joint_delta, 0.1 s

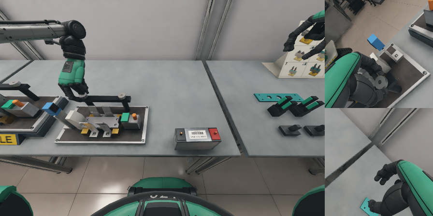R joints 144 84 -114 96 95 -75 2, 497 -439 273, -1 -1 -100, 98 18 -1, 42, tips 15 18 124, 24 76 126, 6 75 125, -10 40 66, -22 39 59. L joints 119 47 -122 81 118 -113 -162, 451 328 118, -1 -1 -100, 98 -19 -1, 23, tips 15 -27 124, 23 -65 125, 6 -65 125, -10 -43 56, -22 -41 51. Torso joints 241. Base. Head 0 45. Camera 136 0 436, 61 0 -79, 0 -100 0

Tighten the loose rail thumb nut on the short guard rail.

Rt500500500i500501500m500501500r500500500l501500500 L498507503496511505526502t500500500i500499500m500499499r500501500l501501501 B500500500
